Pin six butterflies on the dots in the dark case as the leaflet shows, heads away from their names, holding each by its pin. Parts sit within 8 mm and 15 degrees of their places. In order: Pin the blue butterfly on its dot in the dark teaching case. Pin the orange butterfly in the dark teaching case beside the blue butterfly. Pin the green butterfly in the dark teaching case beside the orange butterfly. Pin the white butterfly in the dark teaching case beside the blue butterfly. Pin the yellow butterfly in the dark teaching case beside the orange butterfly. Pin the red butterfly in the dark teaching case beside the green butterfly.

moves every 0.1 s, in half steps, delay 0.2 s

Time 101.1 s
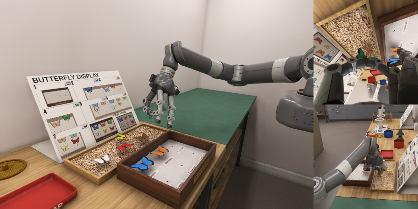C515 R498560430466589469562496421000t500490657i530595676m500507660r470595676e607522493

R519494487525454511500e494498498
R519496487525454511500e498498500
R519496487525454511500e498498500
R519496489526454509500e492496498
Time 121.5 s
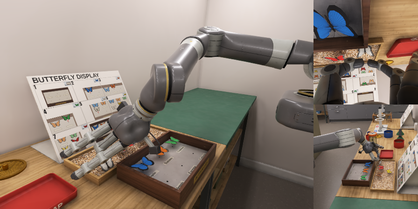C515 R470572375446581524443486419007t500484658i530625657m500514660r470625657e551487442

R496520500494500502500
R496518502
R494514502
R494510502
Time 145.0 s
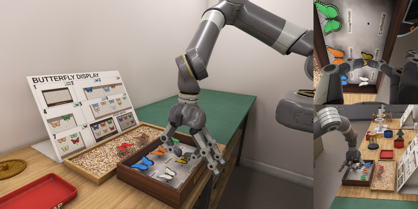C515 R525577383499600498586500448007t500484657i530616664m500514660r470615665e571453453

Rr500506494
R502500500
R502500498i500505496
Ri500505496r500502498
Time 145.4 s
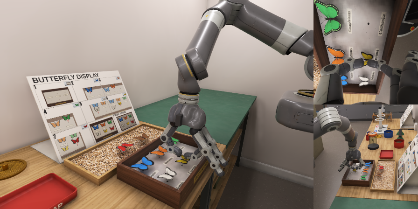C515 R525577383499600498586500448007t500483657i530619662m500514660r470621660e571453453

hold
Ri500502498
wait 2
R500492500
R502484500
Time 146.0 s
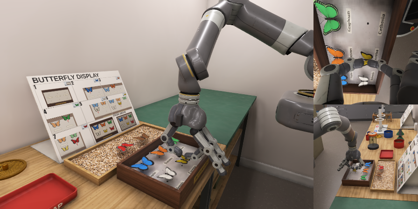C515 R525577383499600498586500448007t500483657i530623658m500514660r470624657e571453453

R502476500
R500470500
R498468502500496502500e516486507
R496470502500492504500e515490511
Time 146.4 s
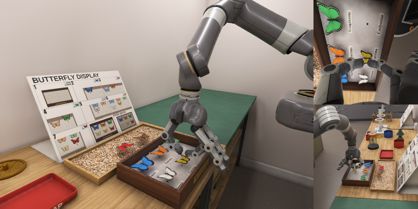C515 R526574383499600498586500448008t500483657i530623659m500514660r470624657e572451453

R492472504500484508500
R488474505499476512500
R484474507501468516500
R481476511503460520500e523502527
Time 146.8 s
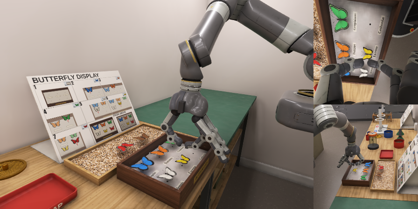C515 R524567383496600498589503454008t500483657i530623659m500514660r470624657e576448455

R479478511505456522500e524506531
R477478511507456524500e525504529
R477478511509456528500e527502527
R477480511510456531500e527504527
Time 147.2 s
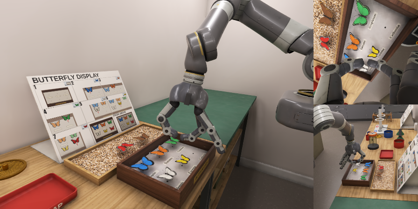C515 R520562385482598497597517482008t500483657i530623659m500514660r470624657e581448460

R479484511512458531500e523506523
R477484511515460529500e521506523
R477486511519460529500e517508521
R477486511521460529500e513510519
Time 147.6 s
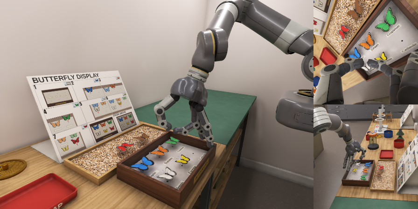C515 R515557387463593495591538517008t500483657i530623659m500514660r470624657e586449466

R477488511523462523500e509508512
R479490511525464515500e504504504
R477492511526464509500
R475492511526464505500
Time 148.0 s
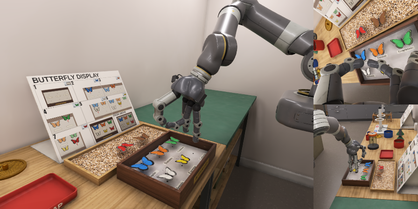C515 R509554390447584495572549549008t500483657i530623659m500514660r470624657e589450470

R477494511528464503500
R479496511528464503500e496496496
R477496511528464503500e494502498
R477498511528464501500e494502496
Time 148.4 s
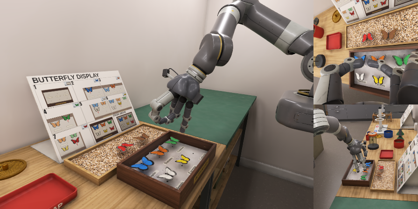C515 R504553392443582497552539576008t500483657i530623659m500514660r470624657e589449469

R478500509528464501500
R475502511528464501500
R477504513528464501500
R477504511528464501500e490506498
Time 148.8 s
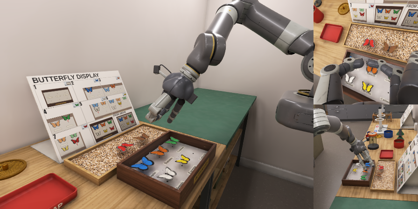C515 R499552394443582498527521594008t500483657i530623659m500514660r470624657e588449468

R478506509528464499500
R477508511526464493500
R477510511527462485500e483502487
R477512511527462479500e475510485
